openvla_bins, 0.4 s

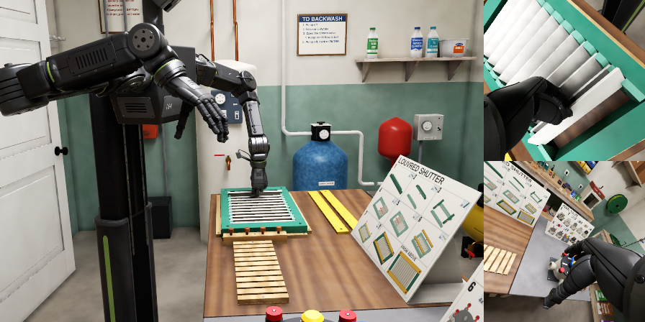R -81 -51 827, 2 98 21, 94 6 -32, 81, tips 13 -10 103, 18 89 104, 3 90 105, -11 90 102, -24 88 86. L 53 124 1705, -2 61 79, -5 -79 61, 0, tips 13 -34 104, 19 -46 105, 6 -46 105, -8 -36 47, -18 -35 43. Base. Camera 539, -2 -98 -21

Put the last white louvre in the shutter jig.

128 128 128 128 128 128 255 128 128 128 128 128 128 128 128 128 128 128 128 128 128 128 128 128 128 128 128 128 16 126 146 136 130 117 132 129 117 133 128 128 128 128 128 128 128 128 128
